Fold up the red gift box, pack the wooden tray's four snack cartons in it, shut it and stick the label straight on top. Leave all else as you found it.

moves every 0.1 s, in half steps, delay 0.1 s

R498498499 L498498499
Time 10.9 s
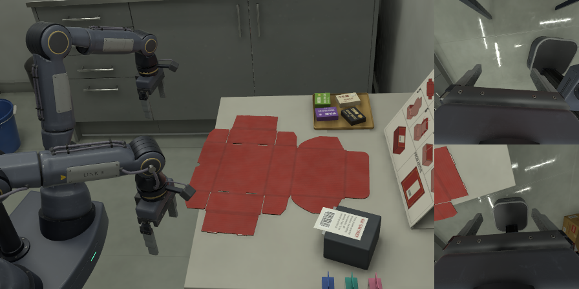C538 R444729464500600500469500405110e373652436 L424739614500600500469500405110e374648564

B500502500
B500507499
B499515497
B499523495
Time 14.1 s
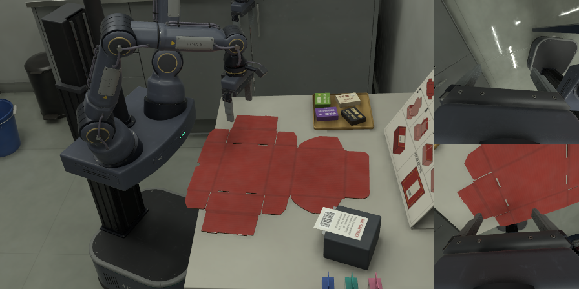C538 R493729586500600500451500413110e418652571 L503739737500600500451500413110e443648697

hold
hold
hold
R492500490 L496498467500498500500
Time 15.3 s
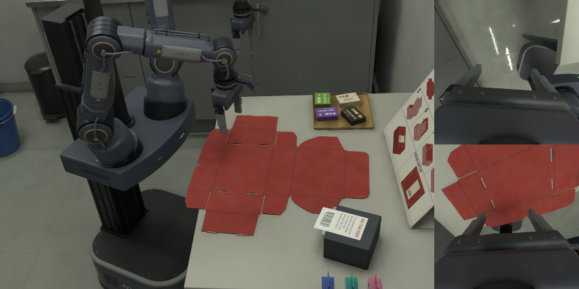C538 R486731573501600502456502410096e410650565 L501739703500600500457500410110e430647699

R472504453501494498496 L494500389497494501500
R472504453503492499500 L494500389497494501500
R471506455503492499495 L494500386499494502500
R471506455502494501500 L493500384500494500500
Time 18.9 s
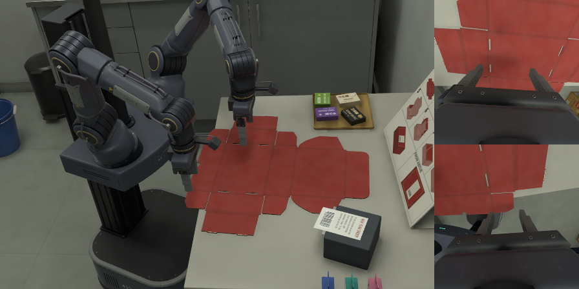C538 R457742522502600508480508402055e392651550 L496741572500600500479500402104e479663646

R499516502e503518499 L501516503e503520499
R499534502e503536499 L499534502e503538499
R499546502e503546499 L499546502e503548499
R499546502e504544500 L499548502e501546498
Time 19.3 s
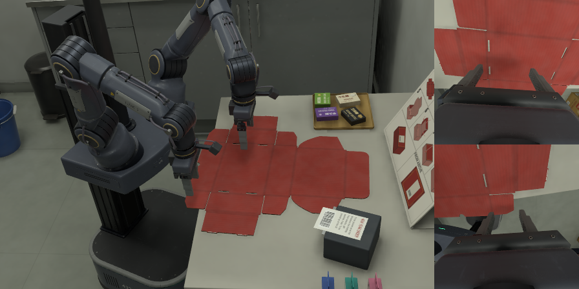C538 R457747522502600508480508402055e392654550 L497746572500600500479500402104e479667646

R499544502e503544499 L498544503e500544500
R499532502e499542502 L497532501e499542502
R499514502e497524501 L499514502
L499502502
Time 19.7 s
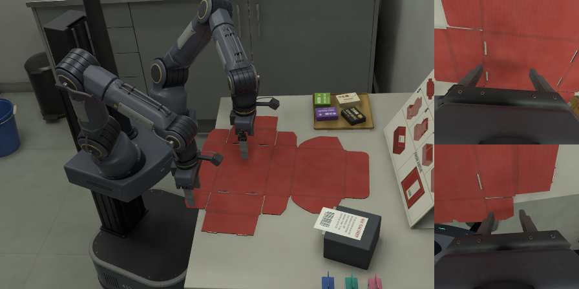C538 R457755522502600508480508402055e392663550 L497755572500600500479500402104e479676646

hold
hold
hold
R500516504 L501514503
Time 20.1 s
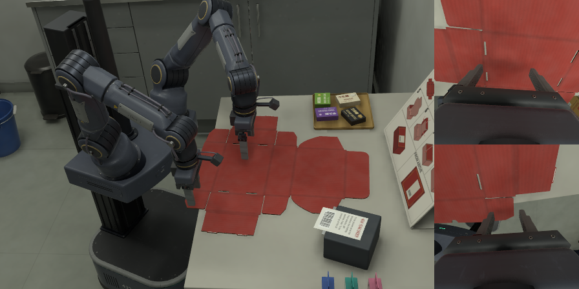C538 R457755522502600508480508402055e392664550 L497755572500600500479500402104e479677646

R500534507500502500500 L502530504
R503542511 L502540504
R502536515 L501540503
R501520517 L501538503
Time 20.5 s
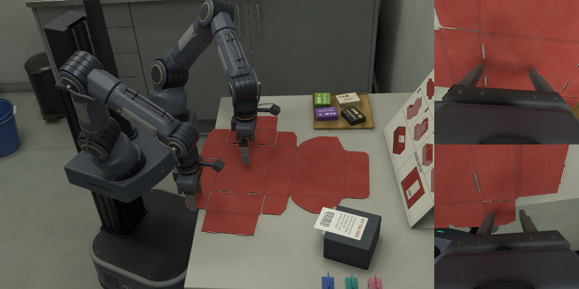C538 R457762524502600508479508403055e394665549 L497761572500600500479500402104e480678645

R501506517 L501534503
L501528503
R502498508
R504484509
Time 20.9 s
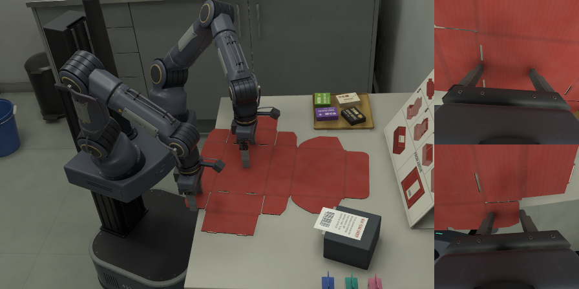C538 R457763525502600507479507403056e395665549 L497763572501600500479500402104e481678644

R504468512
R505450519504500500500
R508442530508500498500
R511438548514500497500
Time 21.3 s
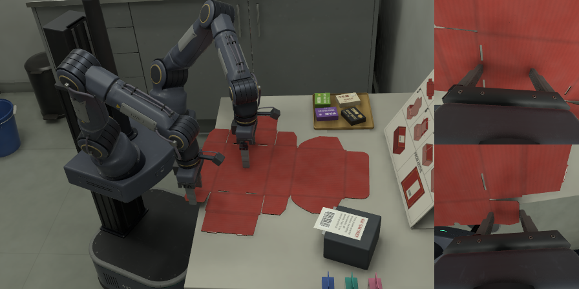C538 R458756527501600508478508403056e393664550 L497763572500600500479500402104e481679644

R515440565516498496500
R518454579518498497500
R519470581516500496500
R519492581515500498500
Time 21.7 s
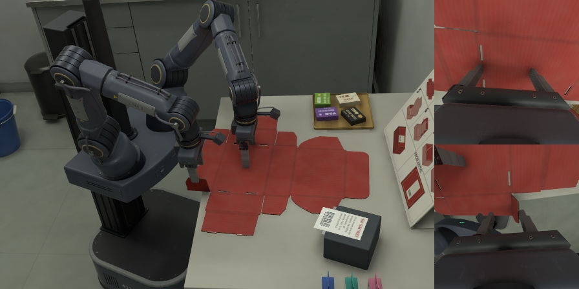C538 R460746539504598518479518404055e389663553 L497763572500600500479500402104e481679644

R518510579515500498500
R516532570515500498500
R513548559516500496500
R507558542514500497500
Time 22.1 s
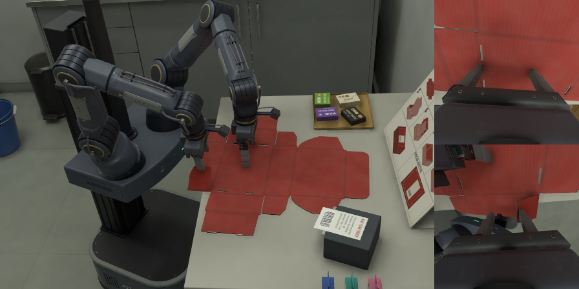C538 R464750555506596528479528406055e390663553 L497763572500600500479500402104e481679644

R505556526509500496500
R502534513505500499500
R501512505
R501506503
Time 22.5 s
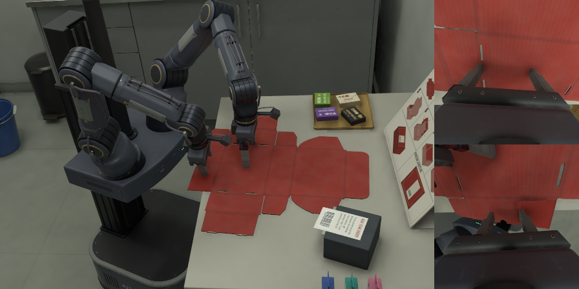C538 R465758559507594533480534408055e394664552 L497763572500600500479500402104e481679644

hold
R500502500500500500500
R498480485497500501500
R494456464492500502500
R494450433485500502500
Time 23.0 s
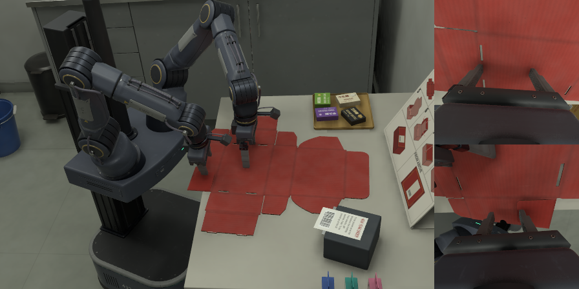C538 R464757558507595532480533408055e394664552 L497763572500600500479500402104e481679644

R495462415481500505500
R508482414480500506500
R523496423481500505500
R549508441482500503500
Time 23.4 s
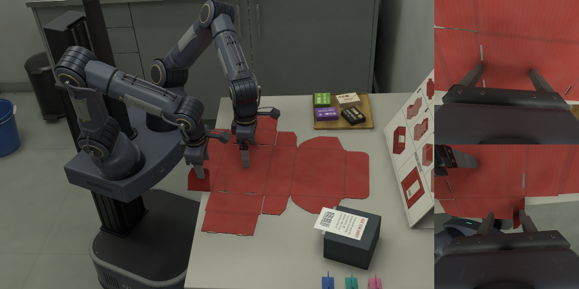C538 R464749543504598520479521404055e392663552 L497763572500600500479500402104e481679644

R572514450485500502500
R590516451489500503500
R597516439
R596518434497500501500
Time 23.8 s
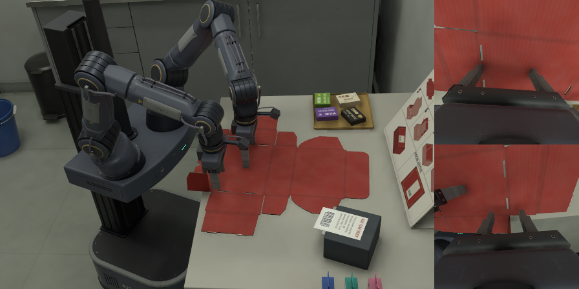C538 R477752532502599510479510403055e406668550 L497763572500600500479500402104e481679644

R592518436498500499500
R585514439497500498500
R580514445
R570520461
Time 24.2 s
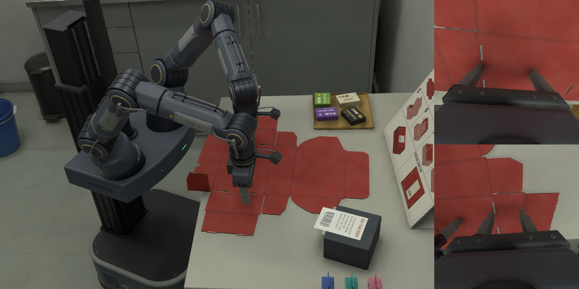C538 R496755518501600509479509403055e425681544 L497763572500600500479500402104e481679644

R561526476
R542534493
R523536504
R511524513
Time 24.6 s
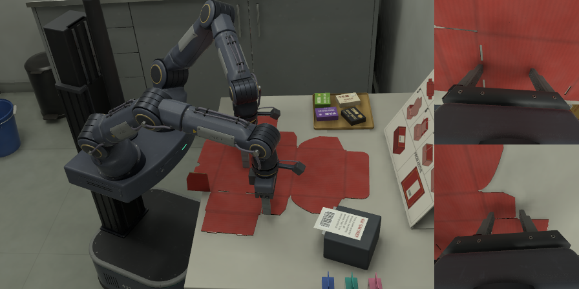C538 R508760513501600508479508403055e438694542 L497763572500600500479500402104e481679644

R507510516
R502502513500500500500
R502500508
R501486510
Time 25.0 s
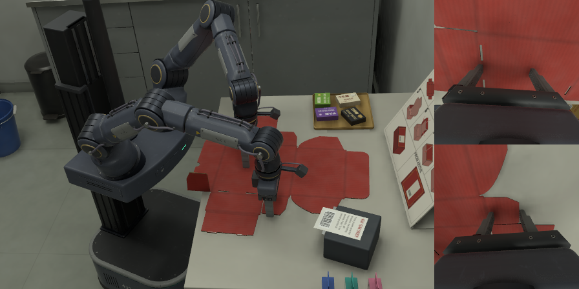C538 R510763514502600507479507403056e438694543 L497763572500600500479500402104e481679644

R502468513
R504450521505500499500
R506442532508500498500
R511438548513498498500
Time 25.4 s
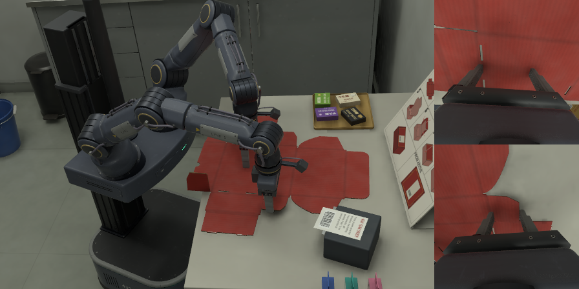C538 R510758515502600507478507403056e438693544 L497763572500600500479500402104e481679644

R514440567515498498500
R517454580518500497500
R518476586519500495500
R517500587519498495500
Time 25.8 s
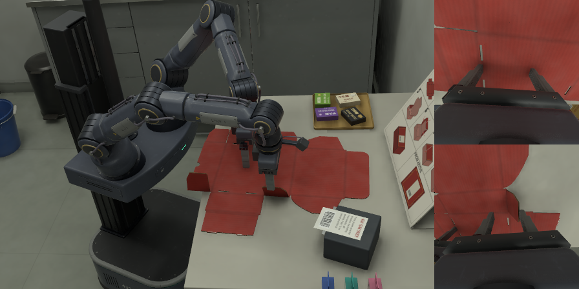C538 R512746525503599515478515404056e438691547 L497763572500600500479500402104e481679644

R518520586518498497500
R516544575518500497500
R513558559516500496500
R506560544514500497500
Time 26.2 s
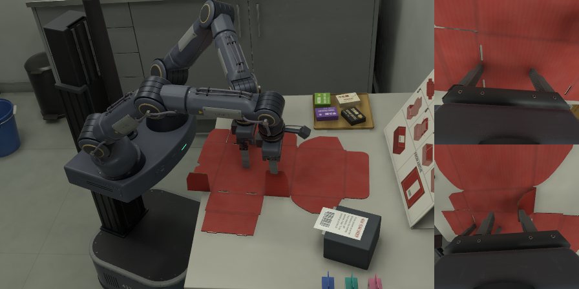C538 R516748542506596526479527406055e438689549 L497763572500600500479500402104e481679644

R506554529511500497500
R501534514
R501514505
hold
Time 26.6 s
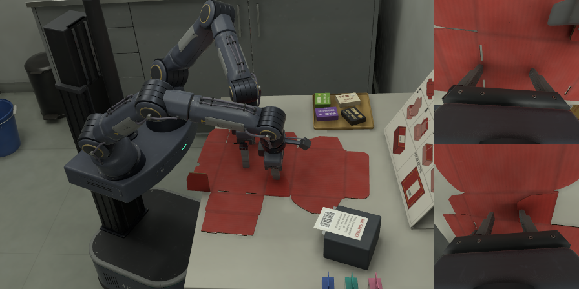C538 R517758548507594533480534408055e438690548 L497763572500600500479500402104e481679644

hold
R495482485497500501500 L501502503
R490460466492500502500 L500476504500500500497
R479450441486500503500 L493456512
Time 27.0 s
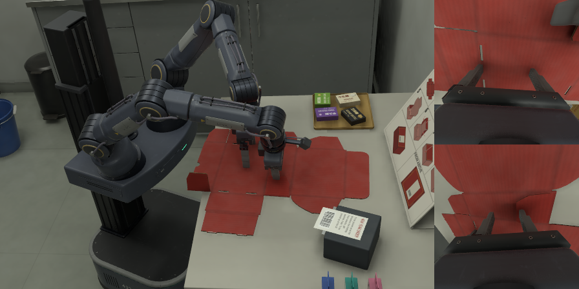C538 R517757546507595531480532407055e438690548 L497763572500600500479500402104e481679644

R468456429482500503500 L481448524497500501488
R457476428481500505500 L474464540497500501500
R451492438481500505504 L467480555496500500484
R442506472481500505500 L456492569495500501500
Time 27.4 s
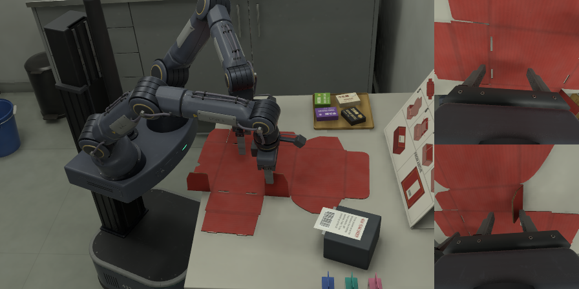C538 R510749532504598519479520404055e435687547 L494754578500600499479499402085e478674651

R433514506482500503523 L448498583495500501485
R431520545482500503500 L445500588495500501500
R435528566484500504520 L446502586495500501492
R445532572486500503500 L452502576496500502500
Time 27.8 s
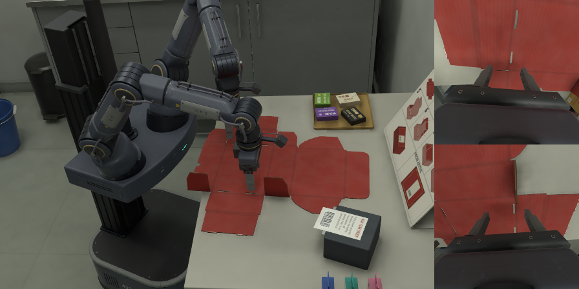C538 R497753535502600507479507403085e424677550 L484754594499600494479494402056e471666666

R454534561489500503503 L461504561496500502500
R470538538 L470516538
R483540520496500502500 L477532519
R493544508 L485542502
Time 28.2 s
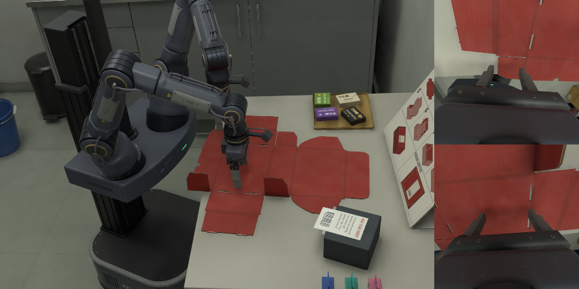C538 R490760545500600500479501402095e418670556 L476756605498600492479492403055e463663678

R498540503 L489540491
R497528501 L492526486
L496512484
hold
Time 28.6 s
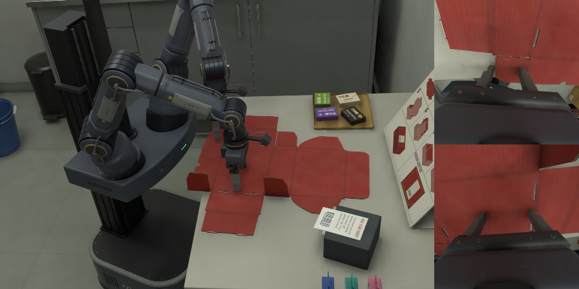C538 R489763546501600500479500402094e419671556 L474763604498600493479492403056e466664674

L500498493
L500484493
L499468490
L497450482495500501500e491498518
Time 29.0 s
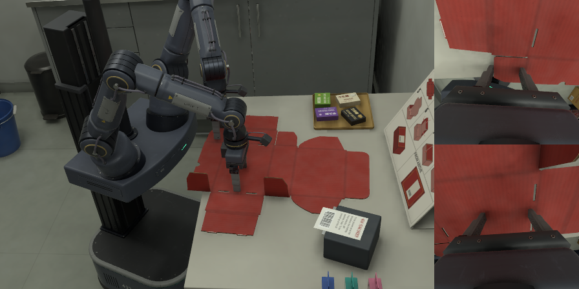C538 R489763546500600500479500402094e419671556 L474762603498600493479493402056e466664673

L496442472490500501500e491498518
L491436453487500502500
L488438434485500502500
L485452421482500503500
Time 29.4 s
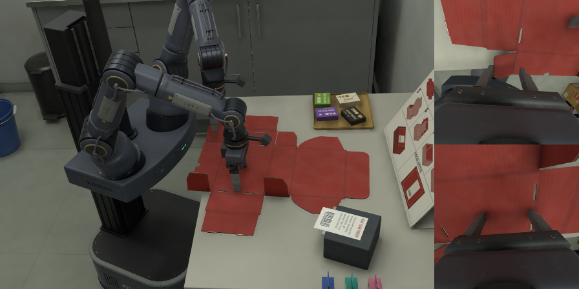C538 R489763546501600500479500402094e419671556 L473750598498599489480489403057e464663676

L484474414479500504500
L483498413481500505500
L484520418484502504500
L486542426484502504500
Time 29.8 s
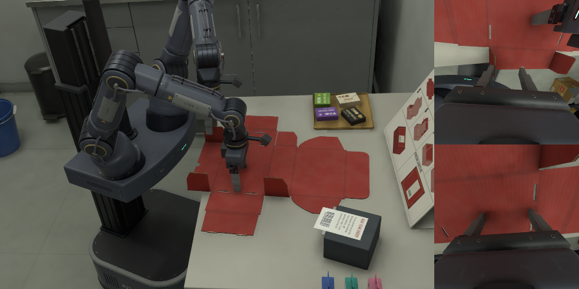C538 R489763546501600500479500402094e419671556 L469744581495597478480477405055e466664670

L489558440484500504500
L492562455485500502500
L495556474487500502500
L498534487
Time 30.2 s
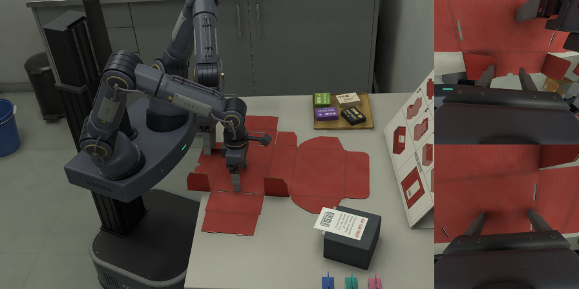C538 R489763546500600500479500402094e419671556 L467756570493595468480468408055e471667660

L499514497
L499506497
hold
L500502500500500500497
L504484516503500499500
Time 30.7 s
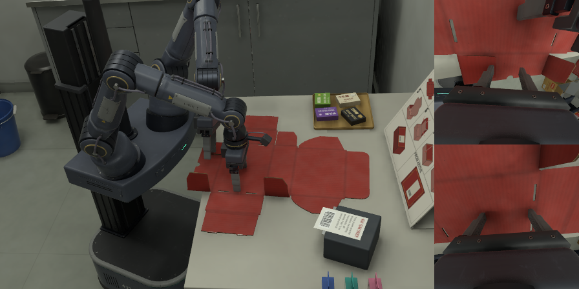C538 R489763546500600500479500402094e419671556 L467758570493594467480466408055e472668659

L509466536507500497500
L509456555510498492500
L505464561514498485500
L501478564514498476497
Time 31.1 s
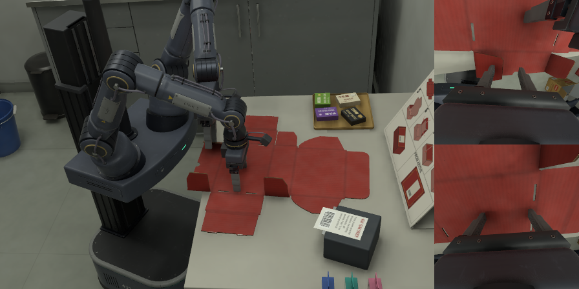C538 R489763546500600500479500402094e419671556 L468752577497596471480471406052e469666665

L501490564514498469500
L497500559513498466497
L496504554513496466500
L492510537514496469497
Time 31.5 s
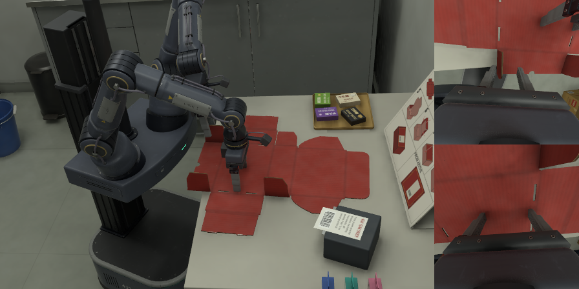C538 R489763546500600500479500402094e419671556 L468750590518596481476485404046e460661672

L489516522514494469500
L488518509513494475497e497500458
L491512504509496482500
L496508502505498491497
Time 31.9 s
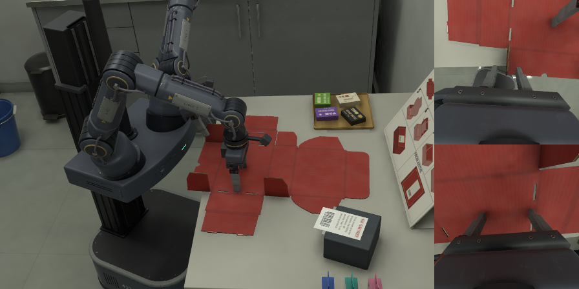C538 R489763546501600500479500402094e419671556 L466753594537592490479498402040e456660667

hold
L501500498500500500497
hold
L500500500500500500497
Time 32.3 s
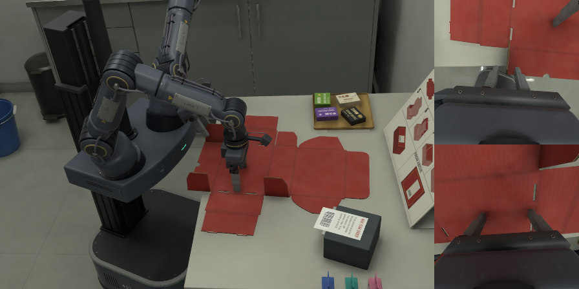C538 R489763546500600500479500402094e419671556 L466754594540591491479500402034e456661665

hold
L500500500500500500497
hold
L500500500500500500497
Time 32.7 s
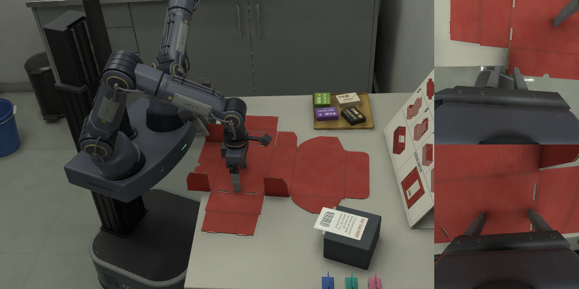C538 R489763546501600500479500402094e419671556 L466754594540591491479500402028e456661665

hold
L500500500500500500497
hold
L500500500500500500497
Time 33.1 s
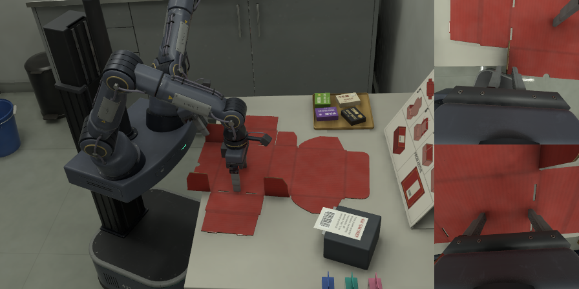C538 R489763546501600500479500402094e419671556 L465754594540591491479500402022e456661665

hold
L500500500500500500497
hold
L501500498500500500497
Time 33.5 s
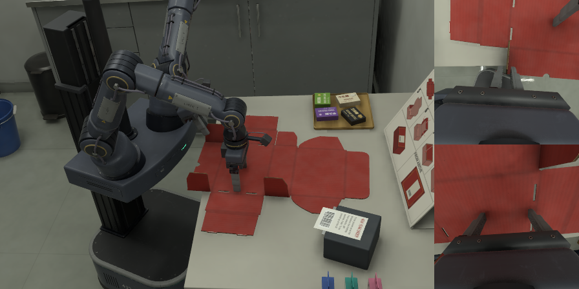C538 R489763546501600500479500402094e419671556 L465754594540591491479500402016e456661665

hold
L502500501500500500497
hold
L500500500500500500497
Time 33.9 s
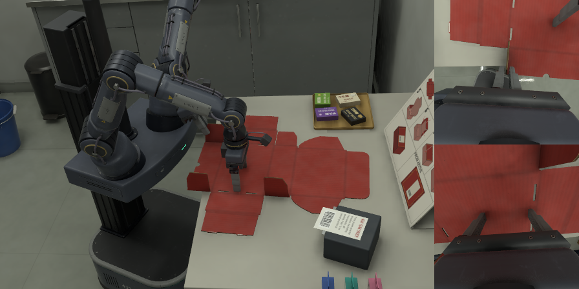C538 R489763546501600500479500402094e419671556 L466754594540591491479500402010e456661665

hold
L500500500500500500497
hold
hold
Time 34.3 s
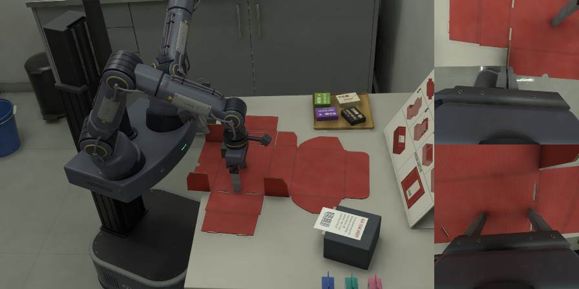C538 R489763546500600500479500402094e419671556 L465754594540591491479499402002e456661665

L503498502502500501500
L512488500503500507500
L523476497503500514507
L534466495504500516500
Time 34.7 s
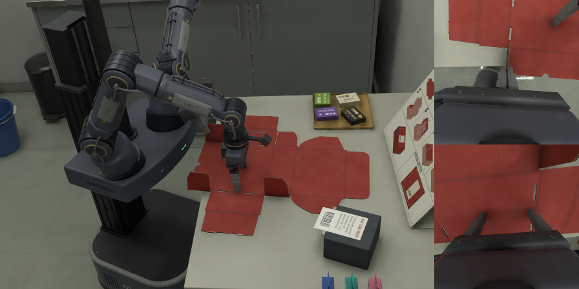C538 R489763546501600500478500402094e419671556 L466753594536593492479500402002e457661666

L543464491502498515500
L549470488503498518507
L558478486504498521500
L564492483505500522500
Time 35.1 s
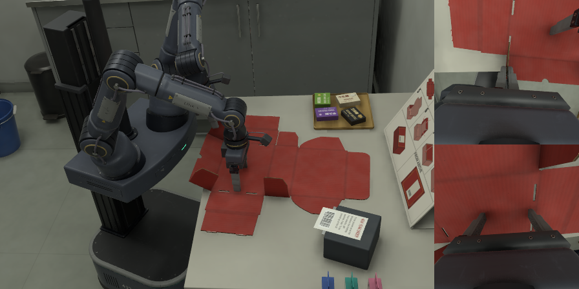C538 R489763546501600500477500403094e419671556 L474747592521598495479500402003e461662668

L569504483504498524500
L566518484506498525500
L560530485504498524500
L552540487504498521500
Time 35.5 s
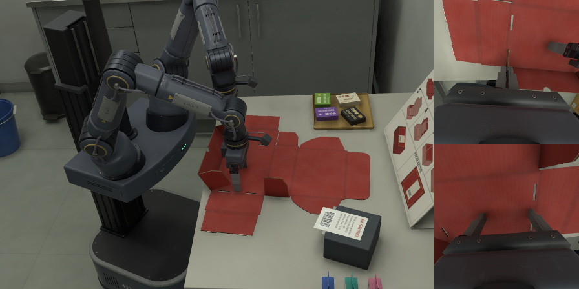C538 R489763546501600500477500403094e420671556 L486747590503600499478500402003e469666664

L541542490504498516500
L525532494503500511500
L509520496
hold
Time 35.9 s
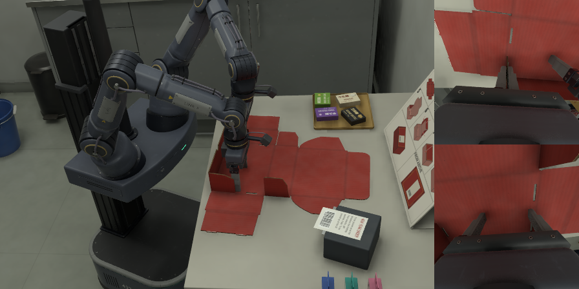C538 R489763546501600500477500403094e419671556 L494753588492600501479500402003e477671659

hold
L498506499501498498522
hold
hold
hold
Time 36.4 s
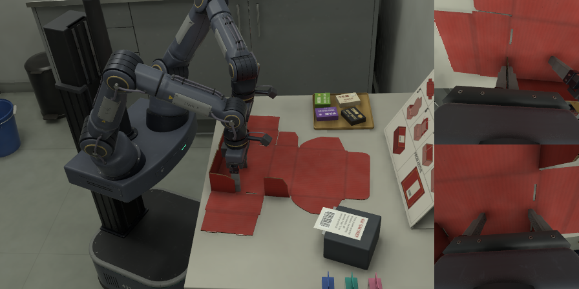C538 R489763546501600500477500403094e419671556 L494753588493600501479500402002e477671658

hold
hold
L504500500
L525500497
